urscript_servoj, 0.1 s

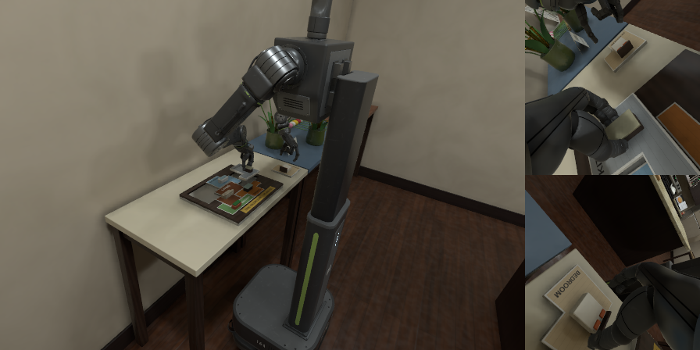R joints 57 65 -115 104 91 -59 -150, 229 -306 82, 9 21 -97, -100 1 -9, 68, tips 12 -1 104, 20 79 105, 5 79 105, -8 34 55, -18 32 50. L joints 38 15 -86 88 48 -52 -17, 332 -76 77, -1 15 -99, -1 99 15, 19, tips 13 -22 104, 20 -54 105, 5 -54 105, -8 -35 47, -18 -35 43. Torso joints 922. Base. Camera -329 949 712, 43 -77 -48, -85 -52 8
servoj([0.9910, 1.1415, -2.0057, 1.8213, 1.5957, -1.0344, -2.6247]) # right
rq_move(41) # right
set_thumb([0.012, -0.001, 0.104]) # right
set_index([0.020, 0.079, 0.105]) # right
set_middle([0.005, 0.079, 0.105]) # right
set_ring([-0.008, 0.034, 0.055]) # right
set_little([-0.018, 0.032, 0.050]) # right
servoj([0.6573, 0.2681, -1.4971, 1.5390, 0.8368, -0.9039, -0.2961]) # left
rq_move(194) # left
set_thumb([0.013, -0.022, 0.104]) # left
set_index([0.020, -0.054, 0.105]) # left
set_middle([0.005, -0.054, 0.105]) # left
set_ring([-0.008, -0.035, 0.047]) # left
set_little([-0.018, -0.035, 0.043]) # left
set_torso([0.922])
set_base([0.000, 0.000, 0.0000])

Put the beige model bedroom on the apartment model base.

servoj([0.9577, 1.1048, -2.0046, 1.7648, 1.6043, -1.0056, -2.6472]) # right
rq_move(42) # right
set_little([-0.018, 0.033, 0.049]) # right
servoj([0.6489, 0.2610, -1.5008, 1.5152, 0.8311, -0.8864, -0.3060]) # left
rq_move(241) # left
set_thumb([0.015, -0.040, 0.099]) # left
set_index([0.019, -0.044, 0.102]) # left
set_middle([0.005, -0.045, 0.102]) # left
set_ring([-0.009, -0.035, 0.047]) # left
set_base([0.000, 0.000, -0.0001])
